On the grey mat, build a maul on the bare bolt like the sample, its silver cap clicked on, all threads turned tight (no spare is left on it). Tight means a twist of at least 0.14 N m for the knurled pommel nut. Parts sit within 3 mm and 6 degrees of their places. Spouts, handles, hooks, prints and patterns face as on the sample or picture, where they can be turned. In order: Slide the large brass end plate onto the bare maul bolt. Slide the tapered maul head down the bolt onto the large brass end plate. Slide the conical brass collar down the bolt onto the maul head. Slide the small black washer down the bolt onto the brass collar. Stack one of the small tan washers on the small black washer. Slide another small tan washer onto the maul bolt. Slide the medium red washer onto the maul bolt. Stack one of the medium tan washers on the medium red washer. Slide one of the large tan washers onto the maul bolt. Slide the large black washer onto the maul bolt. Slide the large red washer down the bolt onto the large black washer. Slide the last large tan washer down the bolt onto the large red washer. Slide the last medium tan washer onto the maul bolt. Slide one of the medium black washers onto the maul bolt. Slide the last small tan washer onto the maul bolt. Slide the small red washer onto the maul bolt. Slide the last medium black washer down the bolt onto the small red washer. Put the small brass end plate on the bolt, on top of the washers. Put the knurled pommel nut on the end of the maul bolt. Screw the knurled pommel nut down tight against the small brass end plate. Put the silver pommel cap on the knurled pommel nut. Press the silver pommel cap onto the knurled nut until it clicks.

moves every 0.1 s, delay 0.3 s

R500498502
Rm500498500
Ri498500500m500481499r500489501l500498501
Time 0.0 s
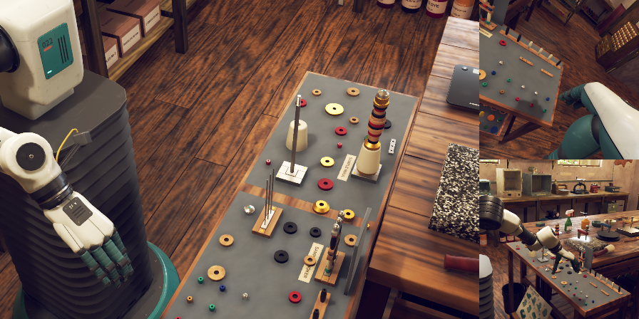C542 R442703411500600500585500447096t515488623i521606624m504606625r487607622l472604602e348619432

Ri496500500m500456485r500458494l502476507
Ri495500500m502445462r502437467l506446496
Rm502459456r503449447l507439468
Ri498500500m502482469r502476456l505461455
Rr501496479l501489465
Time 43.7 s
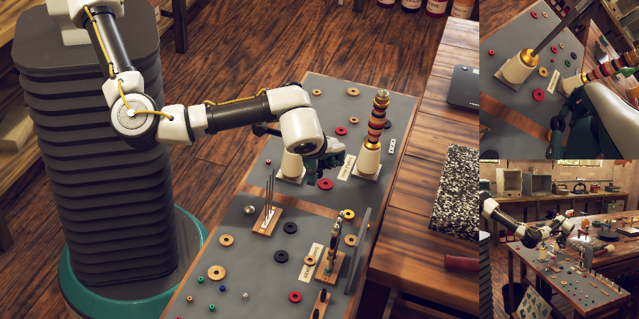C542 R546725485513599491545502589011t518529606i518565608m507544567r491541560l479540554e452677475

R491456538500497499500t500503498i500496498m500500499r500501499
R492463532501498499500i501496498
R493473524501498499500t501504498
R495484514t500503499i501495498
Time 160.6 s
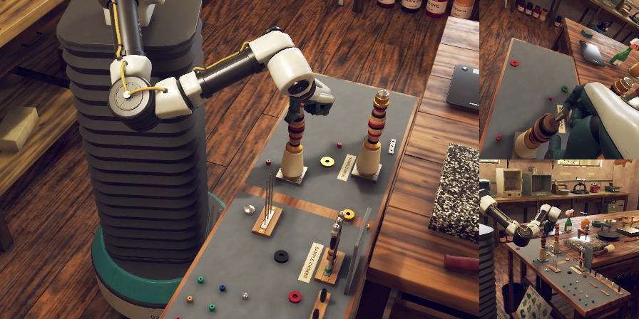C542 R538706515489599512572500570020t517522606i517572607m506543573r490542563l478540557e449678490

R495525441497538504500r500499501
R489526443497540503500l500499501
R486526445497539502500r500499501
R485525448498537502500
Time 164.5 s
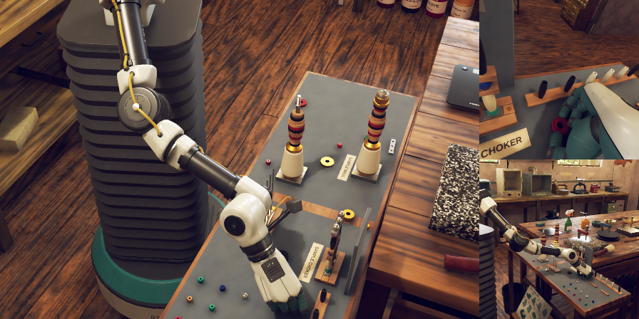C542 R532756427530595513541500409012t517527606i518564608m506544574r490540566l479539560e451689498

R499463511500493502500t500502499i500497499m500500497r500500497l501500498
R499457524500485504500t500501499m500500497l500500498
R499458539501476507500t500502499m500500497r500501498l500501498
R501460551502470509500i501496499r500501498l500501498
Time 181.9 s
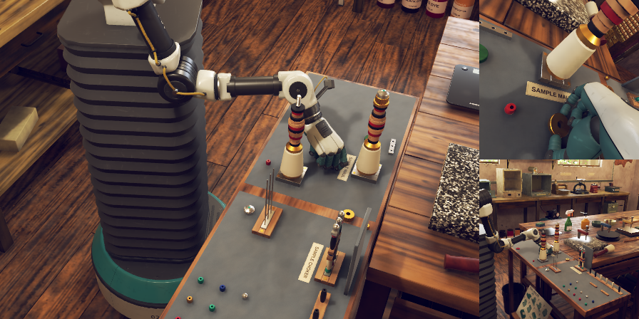C542 R557756529500600500570500428019t517523607i517569608m507544574r490540566l479539559e461714562

R499485501t500509498i501492497m500500497l501500497
R501471501500497500500t501509498i502490497m500500497r500500497
R502459500500491501500m500500497r500500497l501501497
R503453499501483503500t501509497m500500497
R503453497501475503500m500500497r499500497l500500498
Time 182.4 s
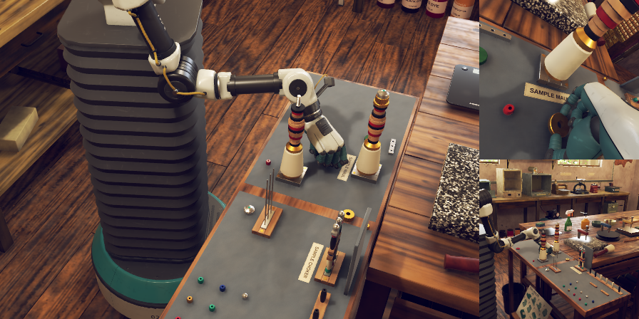C542 R557753529500600500570500429017t517524606i517568607m507544571r491540563l479539557e461714562

R503456496501470503500m500500497r499500497l500500498
R503458496501467503500
R502460496501466503500m500500497r500501498l500501498
R499463495501467502500
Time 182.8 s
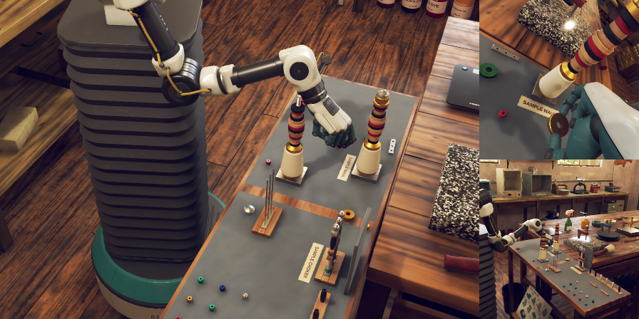C542 R558736528497600501586503450017t517524607i518568608m507544567r490540560l479540554e465713558

R497467494501469501500
R495469494502470500500m500501499r500501499l500501499
R494470494502470500500
R492471494502471500500
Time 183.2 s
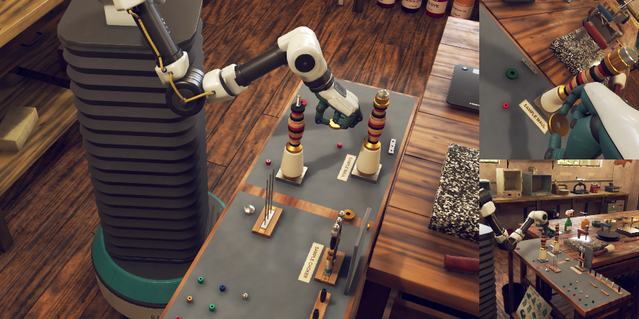C542 R559721526493600499600507494017t518524607i518568608m507544564r490540557l479540552e469709543

R490472494502472500500r500502499
R488473494502472499500
R485472494502471499500
R482473494502470499500
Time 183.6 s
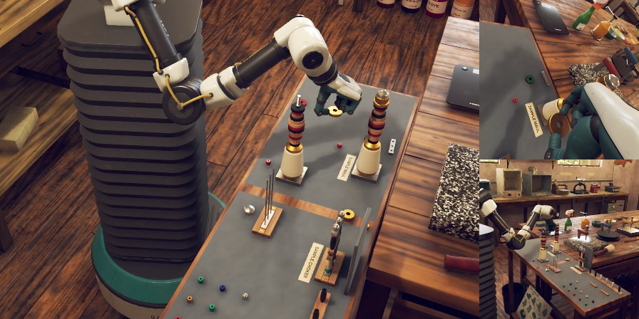C542 R556710523494600498593507535017t518524607i518568608m507545563r490541557l478541551e471702525

R479473494502470498500
R477474494503471498500
R478478495503475498500
R483483497502482499500
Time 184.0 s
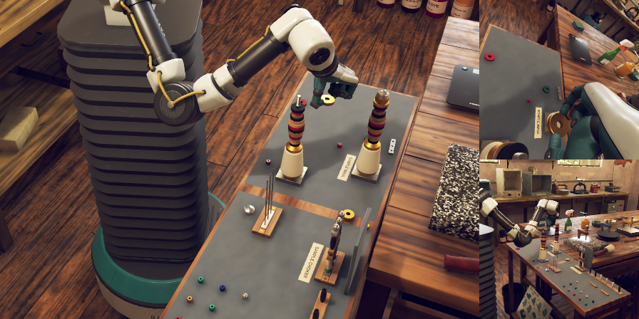C542 R550699520496600497571504570017t518524607i518568608m507545563r490543556l478541551e469692508

R490489499501489499500
hold
R499498501
hold
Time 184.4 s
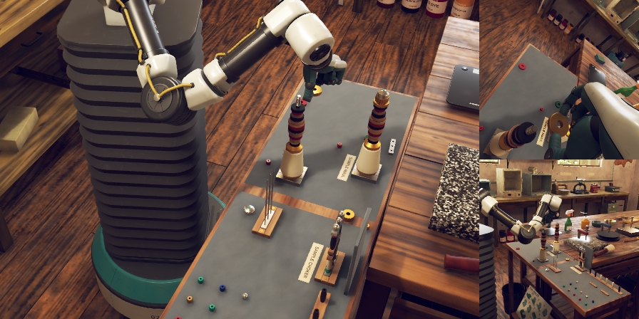C542 R542692518500600499545501589017t518524607i518568608m507545563r490543556l478541551e465681497

hold
hold
R491499500
R484499499
R481499499
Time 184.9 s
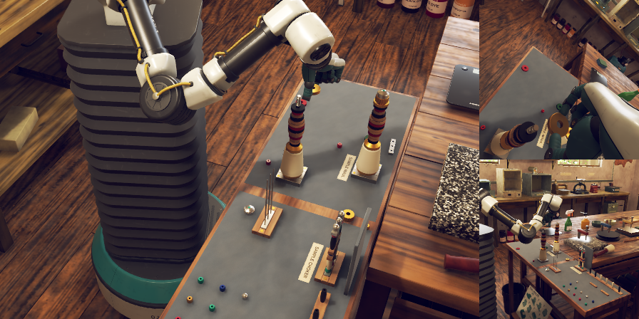C542 R542691518500600500543500590017t518524607i518568608m507545563r490543556l478541551e465680496

R484500500
R490503501
R496505502
R500507502
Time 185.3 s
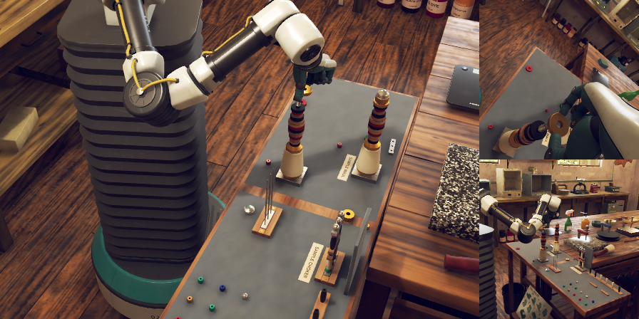C542 R537691517500600499544500590017t518524607i518568608m507545563r490543556l478541551e458675490

R500507501
R500509501501500501500
R500510501501500502500
R500514501501500503500
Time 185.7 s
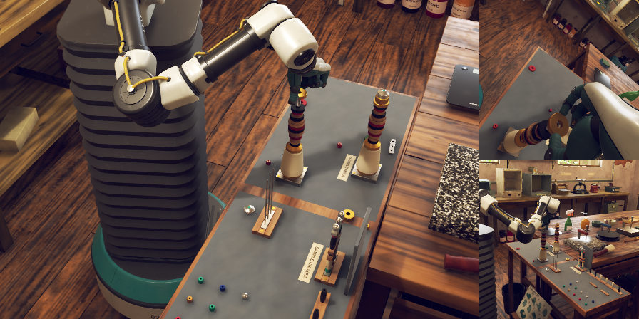C542 R535694517500600500543500590017t518524607i518568608m507545563r490543556l478541551e453673487

R500514501502500504500t501507498i501492497
R500509501t500502499i500497499
Rt500499500i500501500
Rt499496500i500503500
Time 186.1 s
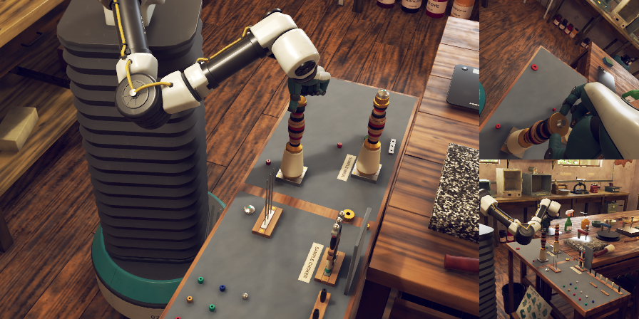C542 R535700517497600501544500590017t518524607i518568608m507545563r490543556l478541551e454676489

Rt499494501i500505500
Rt499496500
Ri499503500m500499503r500499502l500499501
Rt500501499m500499507r500499504l500499503
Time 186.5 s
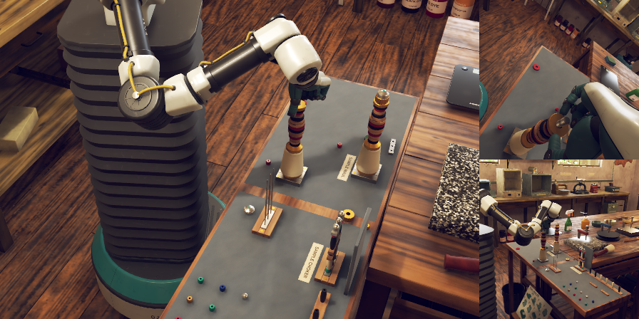C542 R535701517495600503544500590019t518523607i518569608m507545563r490543556l478541551e454678491

R504497499m500498507r500497505l501497504
R513494495m500500506r500499506l501499505
R525496487500503500500m500500505
R536505478499509500500r500500504l500500502
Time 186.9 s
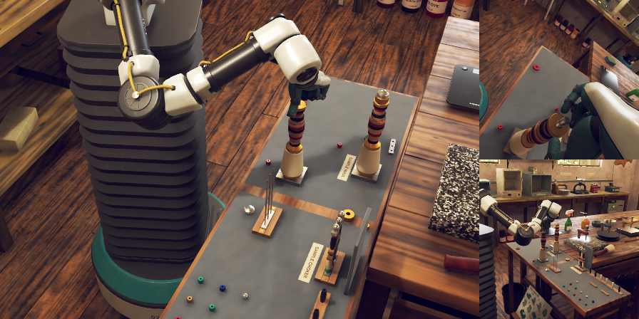C542 R535701517495600503544500590024t517519607i517574608m507544568r490542559l478540553e454678491

R538518470498516500500l500500502
R534532466498523500500
R529542464498528499500r499500501l500500502
R524548464497530499500
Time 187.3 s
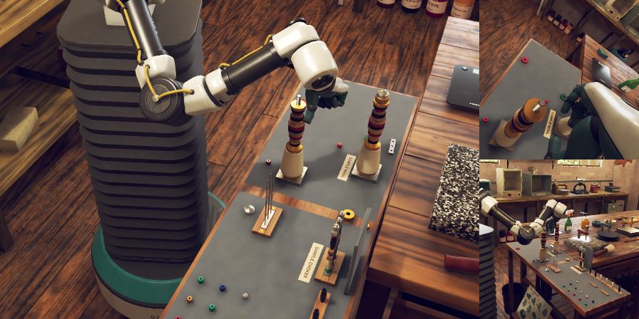C542 R546702510495600503551500586024t517520607i517574608m507543574r491540564l479539557e464682497

R521550465497531498500r500500501
R519552467497530498500
R516552470497527497500
R514553474497524497500
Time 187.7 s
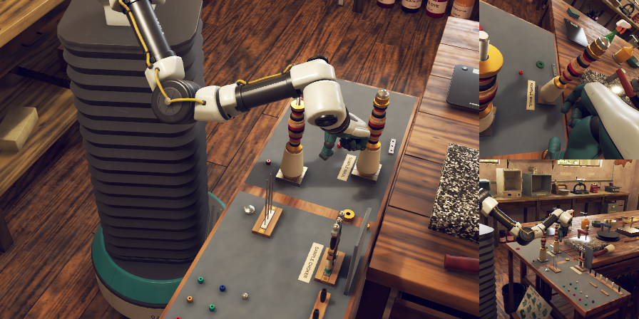C542 R558720496496600503579502561024t517520607i517574608m507543574r490540566l478539559e469687503

R509546482498517498500
R504534491498509499500
R500519497498504499500
R499508500
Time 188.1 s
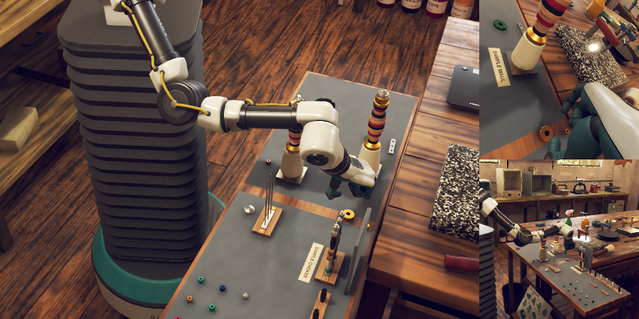C542 R564739485499600502594501533024t517520607i517574608m507543574r490540566l478539559e471692509

hold
hold
hold
R499505502
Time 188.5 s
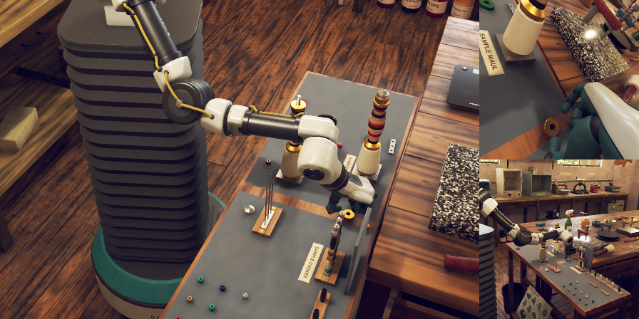C542 R565749482499600500597500524024t517520607i517574608m507543574r490540566l478539559e473693513

R498512502
R498513502
R499509501
R499505501
R499502501t500506500i500494500
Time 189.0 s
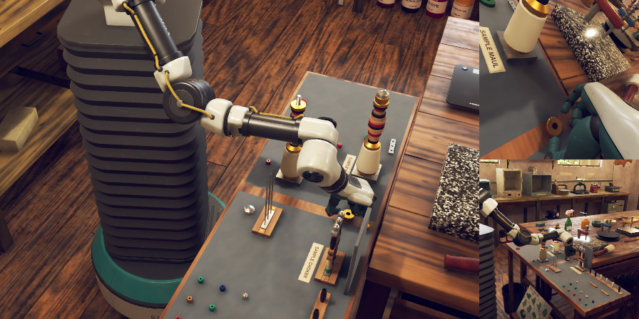C542 R565752483500600500597500525024t517520607i517574608m507543574r490540566l478539559e473693514

R499501501
Ri500494500
Ri501494500
Ri501494500
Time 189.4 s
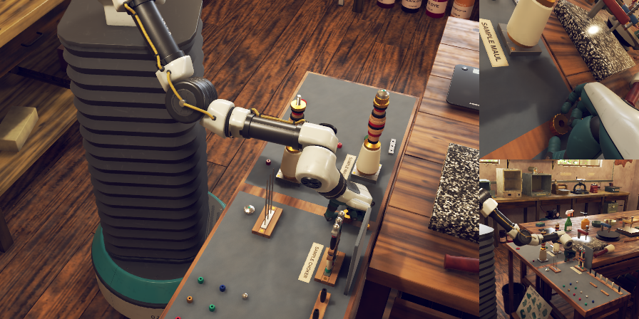C542 R565755483500600500597500524022t517521607i517573608m507543574r490540566l478539559e474693514

R499498501t500498499i501498498
Rt500503498i501496497m500500498r500500498l501500498
Rt501508497i501494496m500500497r500500497
R499493501i501493497m500500497l501500497
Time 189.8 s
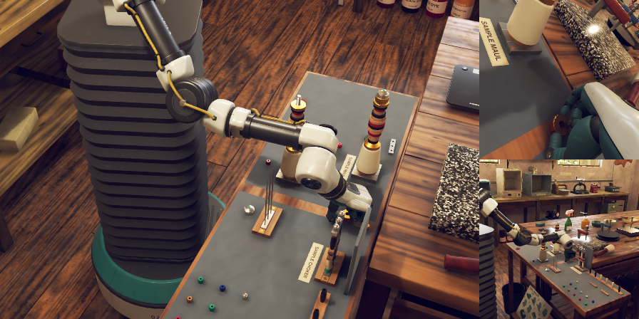C542 R565756483500600500597500524015t517525607i517566609m507543574r490540566l478539559e475693515

R499485501t501509497i501490497m500500497r500500497
R500473502501499500500m500500497r500500497l501500497
R503460504503497501500m500500497r500500497
R508449508506494503500m500500497r500500497l500500498
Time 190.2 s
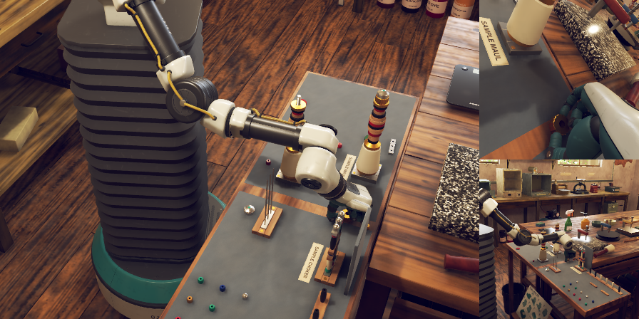C542 R565755483500600500597500524014t517526606i518565607m507543571r490540564l479539557e475693515

R514443512509491505500m500500497r500500497l500500498
R517441516511488506500
R518442519513487506500m500500497r499501498l500501498
R516444520513487506500
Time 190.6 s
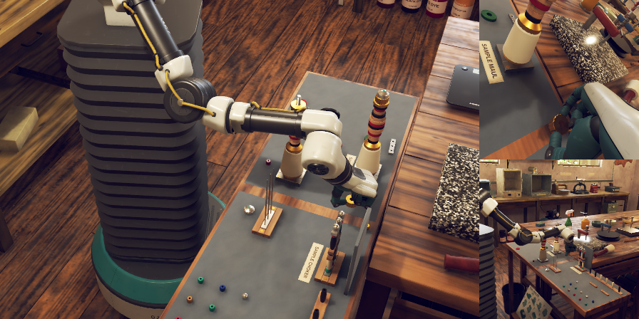C542 R567742484498600504596501528013t518526607i517565608m507543568r491540560l479539554e475690511

R513447519512489505500
R508455518509491503500m500501499r500501499l500501499
R504468513506494502500
R500482508504497501500
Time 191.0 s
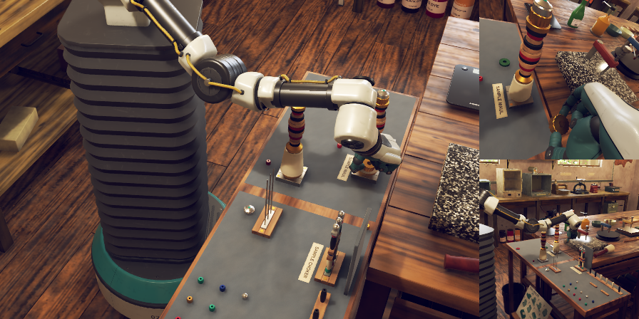C542 R573722490489598518590502543013t518526607i517565608m507544565r490540558l479540552e492674512

R499491505r500501499l500501500
hold
hold
R498498502
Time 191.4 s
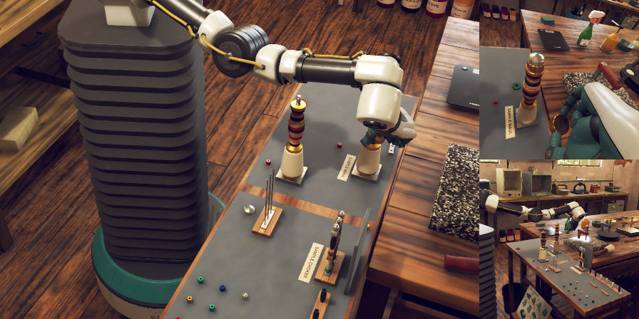C542 R577706496483594528585500553014t518526607i517565608m507544563r490541557l478541551e501660514

hold
hold
R496498503
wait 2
R498497501
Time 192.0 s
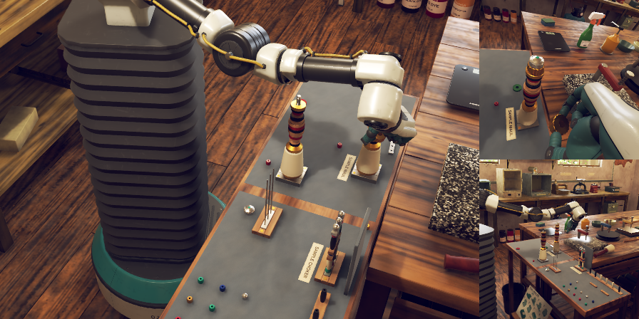C542 R577705496482594528585500553014t518526607i517565608m507544563r490542556l478542551e502660514

hold
B499500499
B492504490
B479511475
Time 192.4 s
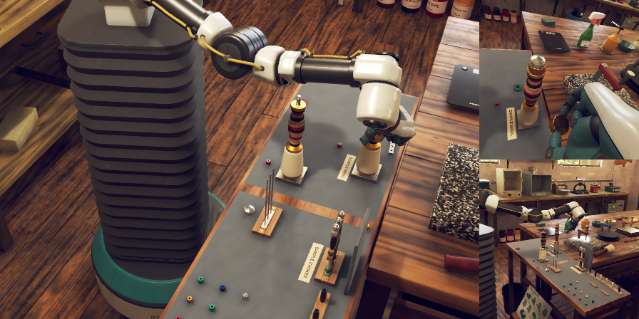C542 R576705497482594528585500553014t518526607i517565608m507544563r490542556l478542551e501662514

B465518460
B456522450
B453524445
R494496506 B456522449
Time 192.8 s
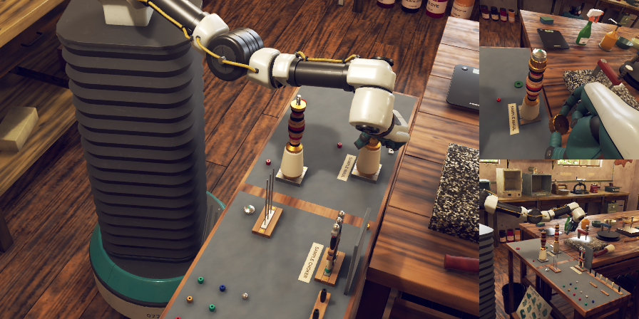C542 R571707493483594529587500550014t518526607i517565608m507544563r490542556l478542551e493662514

B464518458
B479511474
R507503498 B493504491
R508504496500499501500
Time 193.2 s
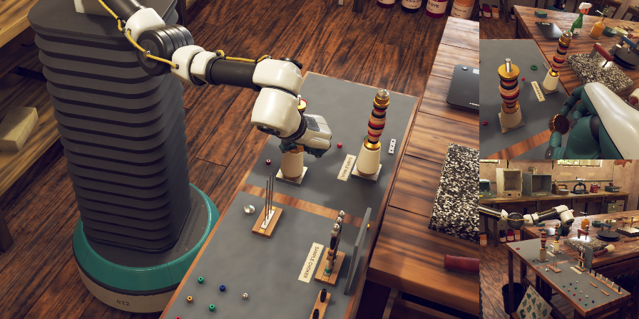C542 R534704487488595530593499538014t518526607i517565608m507544563r490542556l478542551e459663517

R505502496
hold
hold
hold
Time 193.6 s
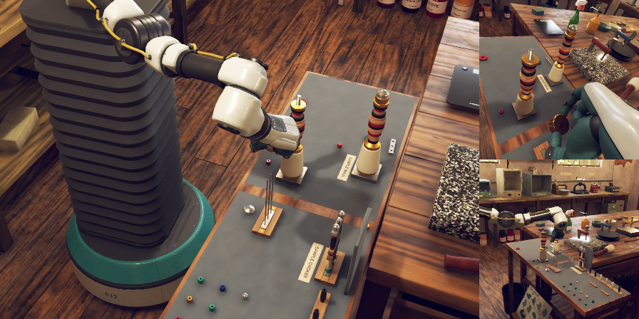C542 R520705486490594532595500532014t518526607i517565608m507544563r490542556l478542551e452660520

hold
hold
hold
hold
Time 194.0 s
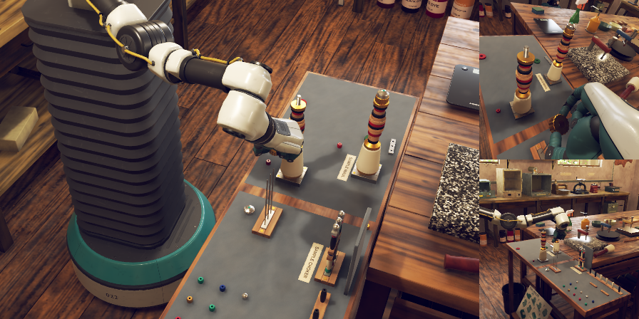C542 R520705485490594531595500532014t518526607i517565608m507544563r490542556l478542551e451662520

hold
R503493510498495498500
R510487520495489496500
R521480534491480493500
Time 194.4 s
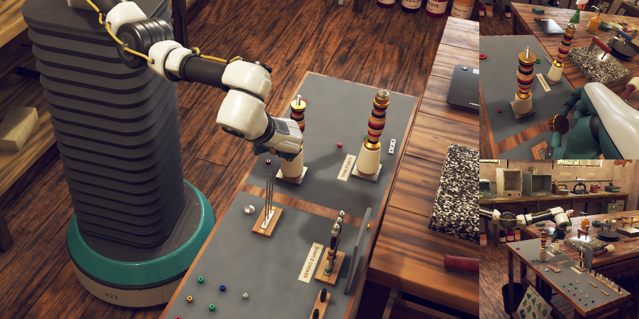C542 R520706485489594531595500532014t518526607i517565608m507544563r490542556l478542551e451661520

R528474544488474491500
R532471550486470490500
R529472550486471491500
R522478541489476493500
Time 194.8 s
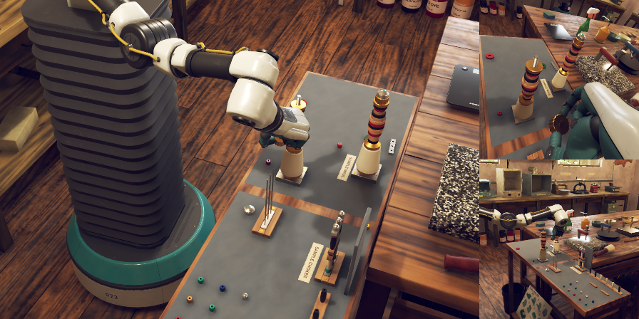C542 R523703489490596526591498542014t518526607i517565608m507544563r490542556l478542551e454662523

R513485528493484495500
R505492515497492497500
hold
hold
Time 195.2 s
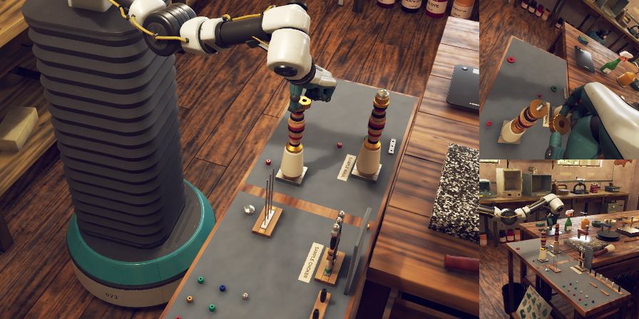C542 R537693507497600505567499574014t518526607i517565608m507544563r490542556l478542551e464660534

hold
hold
R494498509
R489498515t499508496r500501499
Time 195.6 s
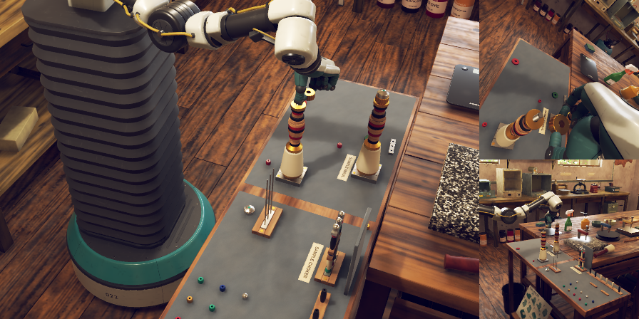C542 R539690512500600500559500581014t518526607i517565608m507544563r490542556l478542551e466660536

R487501516
R490502512
R494505507
R497506504
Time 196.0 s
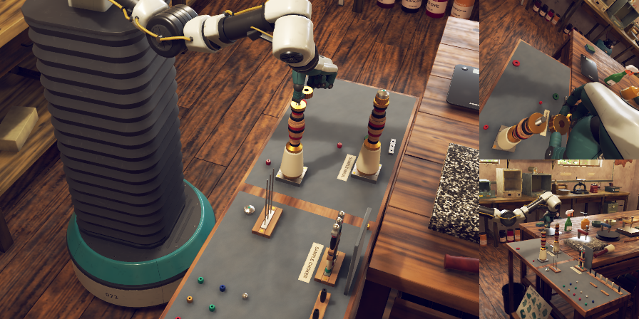C542 R537691515500600500559500581014t517526607i517565608m507544563r490542556l478542551e464665537

R499507502
R499508502
R499508502
R499508502
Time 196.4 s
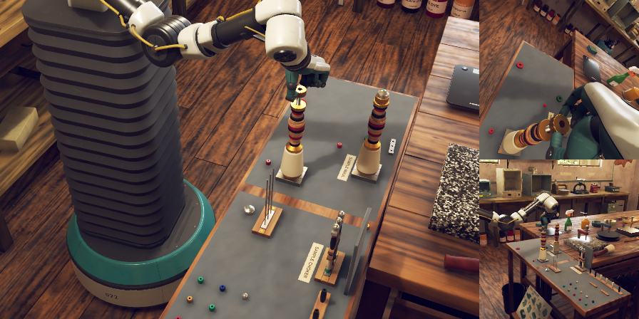C542 R535692517500600500559500581014t517526607i517566609m507544563r490543556l478542551e461671537

R499504501
hold
hold
hold
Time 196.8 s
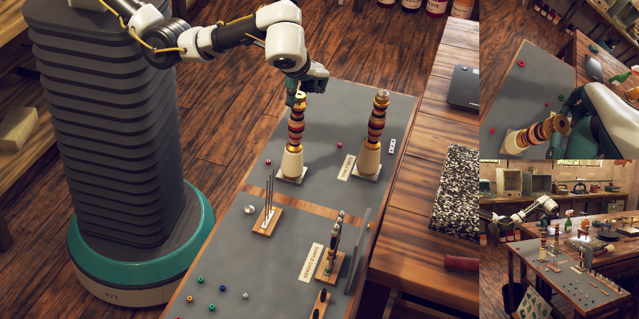C542 R535697518500600500559500581014t517526607i517566609m507544563r490543556l478542551e461672538

hold
hold
R499498501
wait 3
R499498501499519500500t500504498i501494498
R499498501499538500500t499500500i500499500
R498499501500550500500t500501500
R498499502500555499500t500501500i500499500
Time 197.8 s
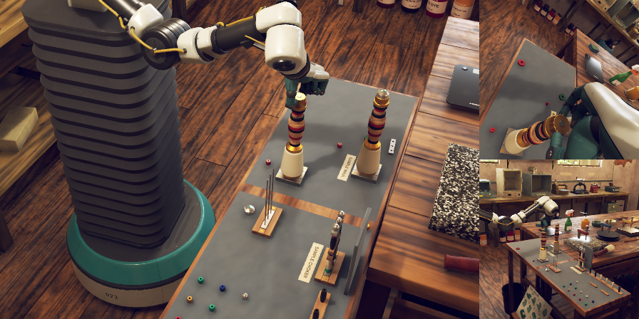C542 R535697517500600500559500581013t517527607i517566609m507544563r490543556l478542551e460672538

R498499502500556499500i500499500
R499499502500557500500
R500499501500557500500t501501499
R499499502500558500500i500498499
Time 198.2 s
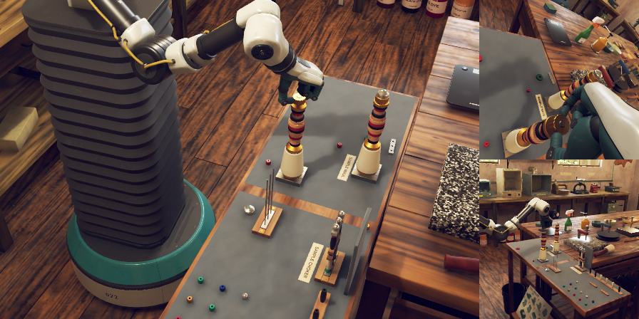C542 R534697517500600500592501540014t516526607i517566609m507544563r490543556l478542551e453687542

R499499502499557501500
R499499502499557501500
R499498503499556501500i500497499
R499498503500557501500t500498500i500500499
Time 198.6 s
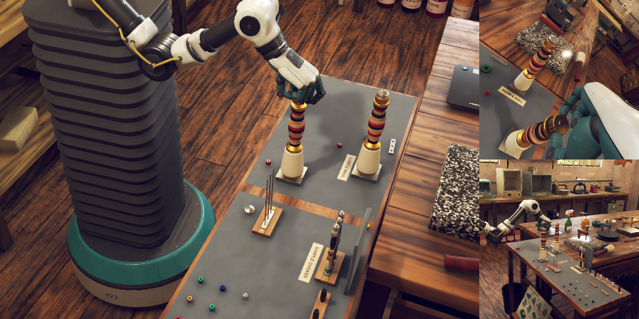C542 R534697517501600501588500453014t516526607i517567609m507544563r490543556l478542551e454693559

R500498502500557501500t500494500i500505498m500499504r500499504l501498502
R500498502499556501500t500493500i499506498m500500506l501497503
R500498502499525500500m500500506r500498507l500498505
R499498502500482500500t500501500m500500506
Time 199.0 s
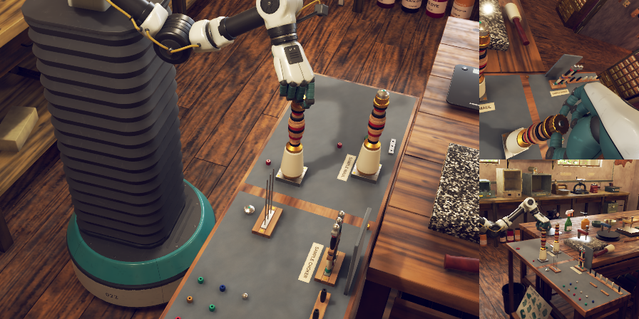C542 R534698517501600501528501404015t517526607i517566609m507544563r490543556l478542551e463687570

R498499501500451500500i500500501m500499505r500500503l500500503
R497498500500442500500r500500502
R498498500499441500500m500500502r500500502l501500502
R500498500499442500500
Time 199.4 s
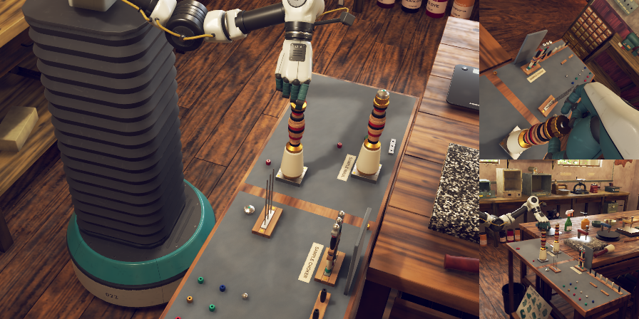C542 R535698518500600500496500400024t517520607i517572607m507544570r490541562l478539556e467681571

R501498501500442500500r500500502l500500502
R501498502500441500500r500499501
R500498502500441500500l500500501
R500498502501441500500
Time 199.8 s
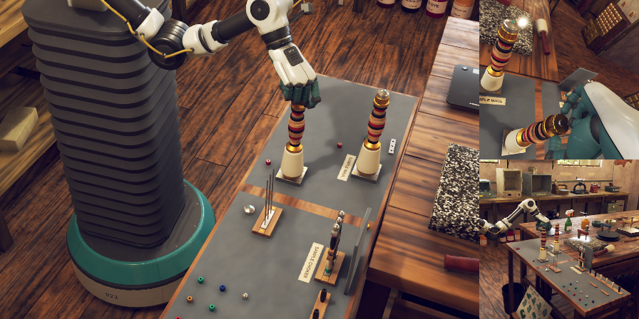C542 R534698517500600500570500428021t517522607i517572608m507543574r490541565l479539558e457692565

R500498501501442500500
R500497501501442500500t500502500i500497500
R499498501501445500500t501505500i501495500
R499497502501449500500i501495500
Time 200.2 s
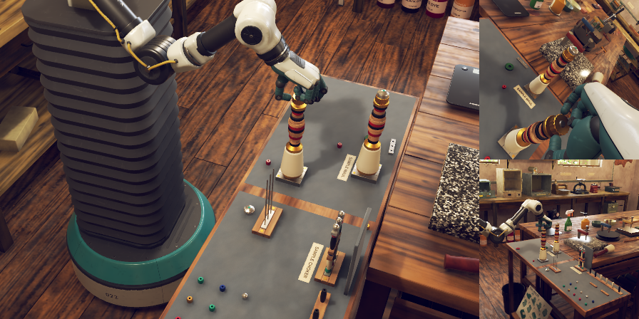C542 R534698517499600499600501502020t517522607i517572608m507543574r490540566l479539559e452691548

R499497502501463500500i500496500
R499497502501497499500t499498499i500499499
R498498501500528500500t500502498i501495497m500500499r500501499l500500499
R497499501500547500500t500507497i502491496m500500497r500500497l501500497
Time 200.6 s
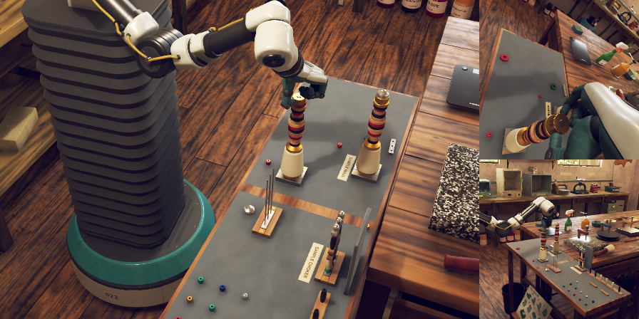C542 R535698517500600499570501571015t517526607i517568608m507543574r490540566l479539559e458677538

R498498502500555500500t501510497i502490496
R499498502500558499500m500500497r500500497l501501497
R500498502500558500500t501511496i501489496m500500497r500500497l501501497
R500498502500558500500m500500497
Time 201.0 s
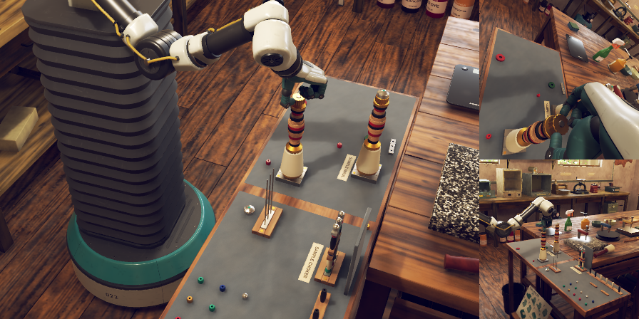C542 R535698517500600500584501554014t517526606i518566607m507544573r490540565l479539558e455682539

R499499502499559500500m500500497r500500497l500500498
R498499502499559501500
R499499502499558501500t501508497i502490496m500500497r500500497l500500498
R500499502499559501500i502491496m500500497r499501498
